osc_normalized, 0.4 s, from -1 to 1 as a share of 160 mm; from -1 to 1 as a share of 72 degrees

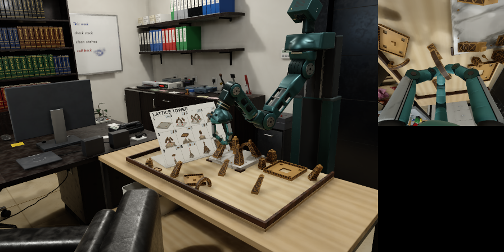R 568 -98 167, -2 19 -98, -77 62 13, 7, tips 0 -9 151, 15 9 153, -7 4 151. Base. Camera 1526 736 594, -64 -72 -26, -74 67 -4

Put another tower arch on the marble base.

[-0.293, -0.375, -0.206, 0.026, 0.095, -0.206, 1.00, 0.000, 0.000, 0.000, 0.000, 0.000, 0.000, 0.000, 0.000, 0.000, 0.000, 0.000, 0.000]
